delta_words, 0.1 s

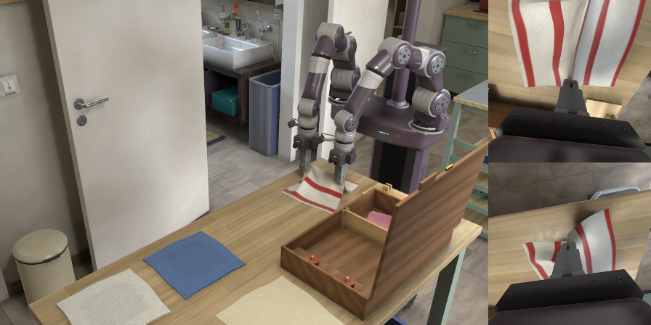R 229 880 1627, 0 100 -1, 71 1 71, 3. L 342 881 1515, -1 100 0, 71 1 71, 3. Base. Camera 953, 0 47 88, 100 0 0

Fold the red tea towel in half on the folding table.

R up 13 tipaway 0 open 2 L right 1 up 13 tipaway 0 close 1 B500500500
